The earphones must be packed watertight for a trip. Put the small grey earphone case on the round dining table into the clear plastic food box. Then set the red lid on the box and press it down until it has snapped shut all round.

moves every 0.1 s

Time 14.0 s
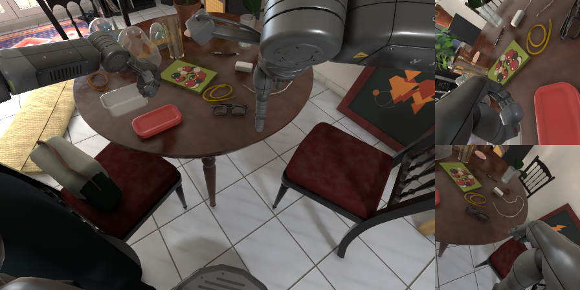C553 R520570327500600500521500598096t515488623i521606624m504606625r487607622l472604602e593527287 L438615396480597512449500414030t515477624i524432625m507432625r490457556l478459551e394548306

L450499515501502500500e493505495
L450499515
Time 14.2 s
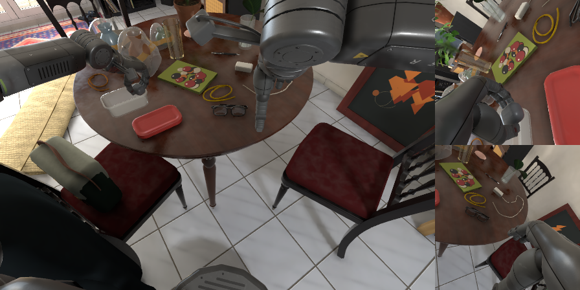C553 R520570328500600500521500598096t515488623i521606624m504606625r487607622l472604602e593527287 L427616399480597512448500415030t515477624i524432625m507432625r490457556l478459551e392550304

L452500515501502501500
L458502513
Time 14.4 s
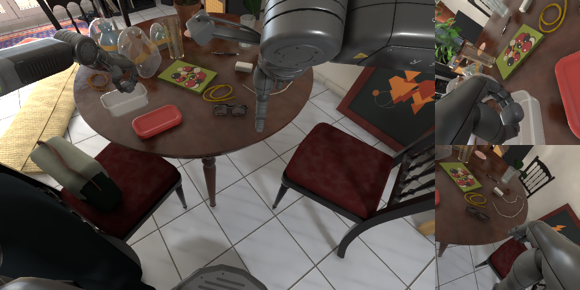C553 R520570327500600500521500598096t515488623i521606624m504606625r487607622l472604602e593527287 L417616402480597513447500415030t515477624i524432625m507432625r490457556l478459551e392551304

L470507509
L483508504
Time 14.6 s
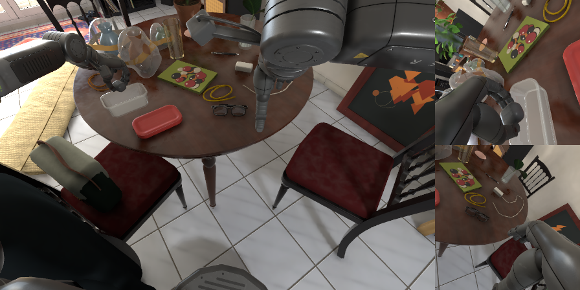C553 R520570327500600500521500598096t515488623i521606624m504606625r487607622l472604602e593527287 L410617405480597513447500415030t515477624i524432625m507432625r490457556l478459551e392554304

hold
L500499499
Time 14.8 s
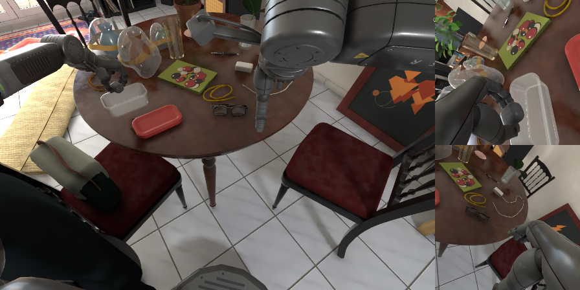C553 R520570327500600500521500598096t515488623i521606624m504606625r487607622l472604602e593527286 L408619405480597513447500415030t515477624i524432625m507432625r490457556l478459551e393555304

hold
hold
